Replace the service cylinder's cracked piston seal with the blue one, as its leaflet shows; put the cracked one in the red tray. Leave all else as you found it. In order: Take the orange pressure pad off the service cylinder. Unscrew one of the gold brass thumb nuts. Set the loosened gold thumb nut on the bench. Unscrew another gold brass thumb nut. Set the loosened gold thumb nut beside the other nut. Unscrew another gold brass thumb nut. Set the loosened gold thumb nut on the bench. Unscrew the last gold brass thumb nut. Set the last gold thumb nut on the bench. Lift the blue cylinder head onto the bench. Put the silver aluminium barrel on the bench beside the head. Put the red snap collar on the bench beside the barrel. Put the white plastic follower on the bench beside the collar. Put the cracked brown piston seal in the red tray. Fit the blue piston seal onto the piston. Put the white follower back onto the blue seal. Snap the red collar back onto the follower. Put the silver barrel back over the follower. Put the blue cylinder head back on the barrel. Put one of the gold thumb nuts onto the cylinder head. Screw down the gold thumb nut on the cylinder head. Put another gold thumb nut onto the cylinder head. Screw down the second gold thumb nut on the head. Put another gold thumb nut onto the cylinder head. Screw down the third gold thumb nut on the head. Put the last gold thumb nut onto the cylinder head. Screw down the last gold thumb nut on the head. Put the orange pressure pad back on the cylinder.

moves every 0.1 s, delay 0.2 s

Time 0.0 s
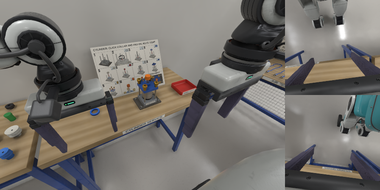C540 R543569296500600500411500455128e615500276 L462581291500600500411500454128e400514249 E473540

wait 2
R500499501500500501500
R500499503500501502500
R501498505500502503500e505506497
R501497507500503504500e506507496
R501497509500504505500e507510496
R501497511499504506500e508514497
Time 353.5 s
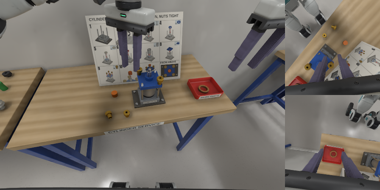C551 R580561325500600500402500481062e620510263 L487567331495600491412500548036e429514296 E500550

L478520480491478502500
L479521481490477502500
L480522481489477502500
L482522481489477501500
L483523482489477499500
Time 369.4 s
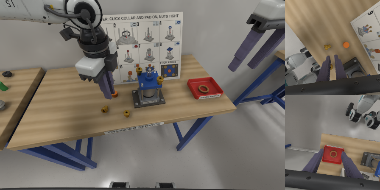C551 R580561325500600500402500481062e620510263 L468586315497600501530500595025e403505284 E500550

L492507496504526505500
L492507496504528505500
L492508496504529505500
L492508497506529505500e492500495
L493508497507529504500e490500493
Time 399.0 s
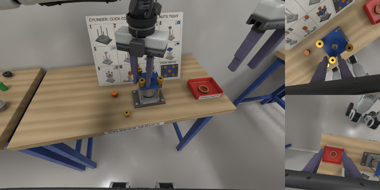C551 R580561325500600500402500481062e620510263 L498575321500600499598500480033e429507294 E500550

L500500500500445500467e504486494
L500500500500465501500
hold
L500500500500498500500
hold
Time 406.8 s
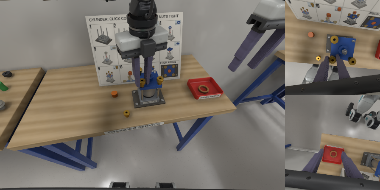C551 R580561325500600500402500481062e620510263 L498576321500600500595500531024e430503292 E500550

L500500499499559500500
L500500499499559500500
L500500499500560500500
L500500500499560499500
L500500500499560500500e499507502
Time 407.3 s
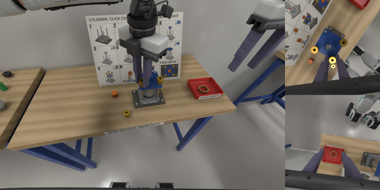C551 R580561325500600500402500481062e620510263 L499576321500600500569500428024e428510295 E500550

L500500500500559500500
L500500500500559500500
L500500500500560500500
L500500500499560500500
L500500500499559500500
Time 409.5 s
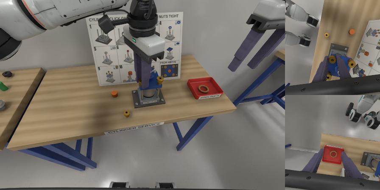C551 R580561325500600500402500481062e620510263 L499576321500600500447500585033e429522298 E500550

hold
L500496500
L500491500
L500484500
L499481499500496500503
L496482496500478500500
L492486492500458500500e491485495
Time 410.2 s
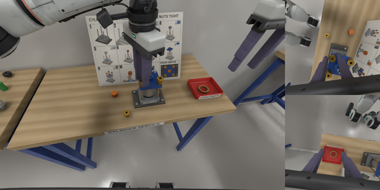C551 R580561325500600500402500481062e620510263 L498572321500600500447500585033e429520298 E500550

L487494488500448500500e483478491
L484501486500446500500e479481490
L484506485500445500500
L486511486499444500500
L487514488499443500500
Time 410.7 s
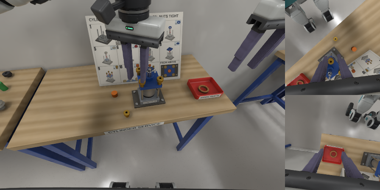C551 R580561325500600500402500481062e620510263 L493566317500600500404500528036e423511294 E500550

L489517489500442500500
L491518490500442500500e488495494
L492520492499442500500e489499496
L493521493499441500500e491503498
L494522494500441500500
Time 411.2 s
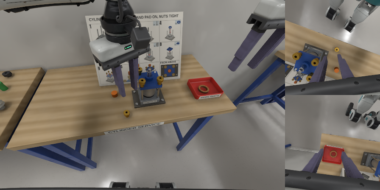C551 R580561325500600500402500481062e620510263 L487574310500600500430500429036e414510291 E500550

L495522496500442500500
L496522497500442500500
L497522497500443500500
L498522498500444500500e501496499
L498521498500444500500
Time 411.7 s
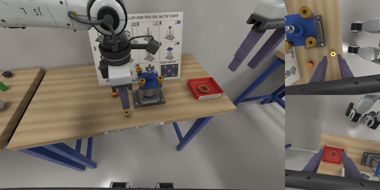C551 R580561325500600500402500481062e620510263 L484586307500600500532500405036e411511290 E500550

L499519499500445500500
L500514500500446500500
L500509500500451500500
L500505500500470500500
L500502500500489500500
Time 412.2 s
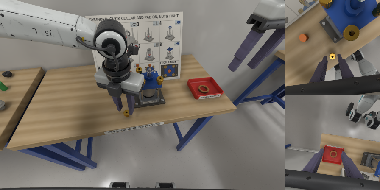C551 R580561325500600500402500481062e620510263 L483597306500600500598500480036e412510290 E500550

L500500500
hold
L500500500
L500504500
L500508500
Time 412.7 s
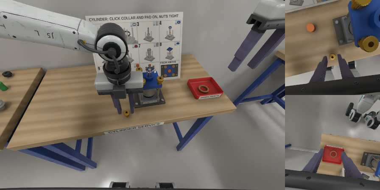C551 R580561325500600500402500481062e620510263 L483598306500600500600500507036e413509291 E500550

L500513500
L500515500
L500512500
L500507500
hold
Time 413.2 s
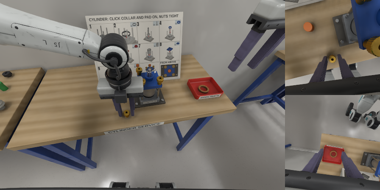C551 R580561325500600500402500481062e620510263 L483604306500600499600500507036e413512292 E500550

L500501500
L500501500500500500464
hold
L500500500
hold
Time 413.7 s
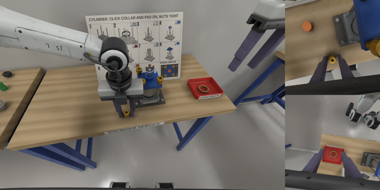C551 R580561325500600500402500481062e620510263 L483605306500600499600500507036e414513292 E500550

hold
hold
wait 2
L500495500
L500490500e501491497
L500481500e500487495
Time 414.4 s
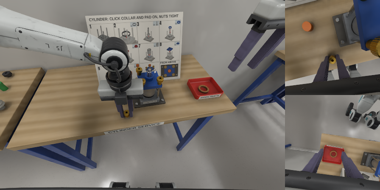C551 R580561325500600500402500481062e620510263 L483605306500600499600500507024e414513292 E500550

L500473500
L499465500
L500460501500499501500
L503459503500494501500
L505461505500489500500
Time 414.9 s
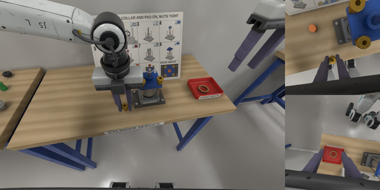C551 R580561325500600500402500481062e620510263 L483591306500600500600500507024e412506289 E500550

L509464509500483500500
L512466514500479500500
L516470519500476500500
L518473522500474500500
L520477524500472500500
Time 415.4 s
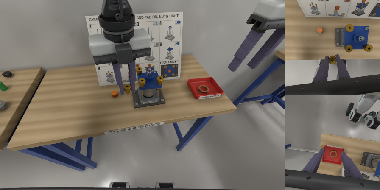C551 R580561325500600500402500481062e620510263 L487571312500600500594500535024e416498286 E500550

L522480526500470500500
L523485527501469500500
L524490528501468501500
L525495529501468500500
L525502530501468500500
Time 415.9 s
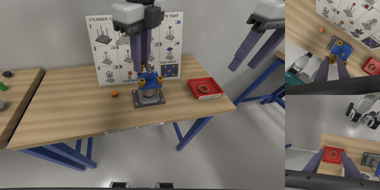C551 R580561325500600500402500481062e620510263 L499560325500600499561501579024e433493287 E500550

L522511528501469500500
L519520524501469500500
L513527516501471500500
L507529508501473500500
L502524504501475500500
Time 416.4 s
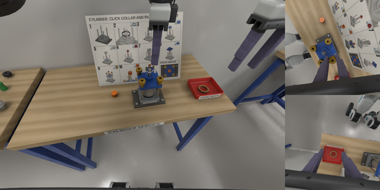C551 R580561325500600500402500481062e620510263 L511565339500600499505501600024e454500290 E500550

L500517501501478500500
L500510500500482500500
L500505500500485500500
hold
L500502499500497500500
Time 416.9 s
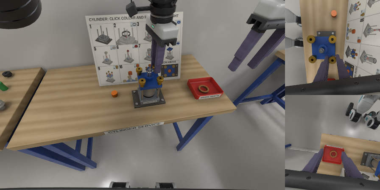C551 R580561325500600500402500481062e620510263 L512575341499600500465500594024e456504291 E500550

hold
hold
L500502499499524500500e499501500
L499502499499549500500
L499502499499560500500
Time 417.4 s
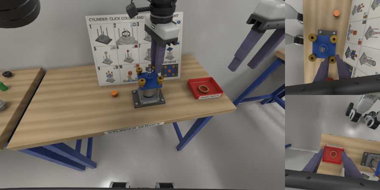C551 R580561325500600500402500481062e620510263 L512575341500600500464500593024e456504291 E500550

L499502499499561500500
L499502500499561500500
L499502500499561500500
L499502500499561500500
L500502500499561500500
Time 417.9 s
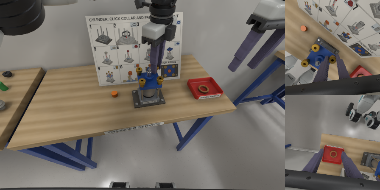C551 R580561325500600500402500481062e620510263 L512575341500600500567500575024e454507293 E500550

L500502500499561500500
L500502501500561500500
L500502501500561500500
L500502501499561500500
L501502501499560499500
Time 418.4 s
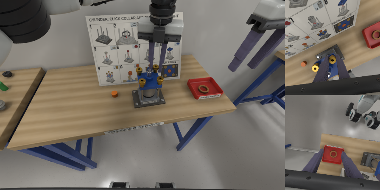C551 R580561325500600500402500481062e620510263 L512575341500600500596500472024e453510294 E500550

L501502500500560499500
L501502500500561499500e497502501
L501502500499561499500
L501502500499561500500
L501502500499561499500
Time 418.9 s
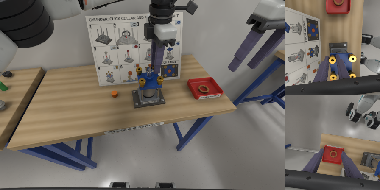C551 R580561325500600500402500481062e620510263 L511575341500600500518500402024e452513295 E500550

L501502499499561499500
L501502499499561500500
L501502499499561500500
L501502499499561500500
L501502499499561500500
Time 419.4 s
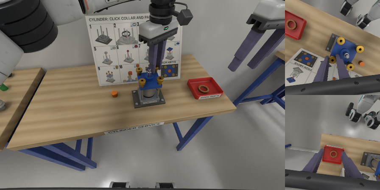C551 R580561325500600500402500481062e620510263 L512576341500600500419500441024e452515296 E500550

L501502499499562500500
L500502499499561500500
L500502499500557500510
L500502499500536500509
L500502499499514500500
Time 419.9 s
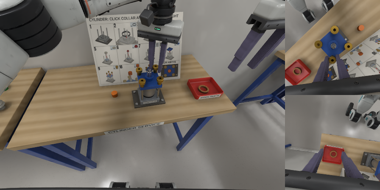C551 R580561325500600500402500481062e620510263 L512576341500600500412500547024e452518297 E500550

hold
hold
hold
L499497500500475500500
L499495500500450500500
L500496500501441500500e500491498
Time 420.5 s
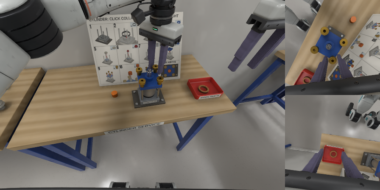C551 R580561325500600500402500481062e620510263 L512576341500600499424500565033e452518297 E500550

L500499500500441501500
L500500500500441500500
L500500500500440500500
L500500500500440500500
L500500500500441500500
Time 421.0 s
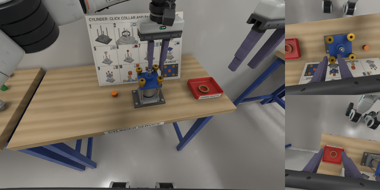C551 R580561325500600500402500481062e620510263 L512575341500600500405500468033e452515296 E500550

L500500500500441500500
L500500500500440500500
L500500500501440500500
L500500500501440500500e499492498
L500500500500441500500
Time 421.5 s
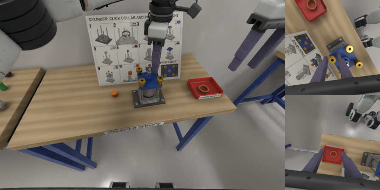C551 R580561325500600500402500481062e620510263 L512575341500600500488499401033e452514296 E500550

L500500500500441500500
L500500500500440500500
L500499500500440500500
L500500500500441500500
L500500500501441500500
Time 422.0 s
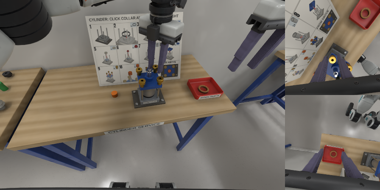C551 R580561325500600500402500481062e620510263 L512575341500600500584500446033e453511295 E500550

L500500499500440500500
L500500500500440500500e504492496
L500500500500441500500
L500499500500445501467
L500500500500465500500
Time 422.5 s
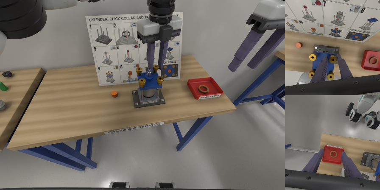C551 R580561325500600500402500481062e620510263 L512575341500600500585500552033e453508293 E500550

hold
L500500500500498500500
hold
hold
L499500500500505500500
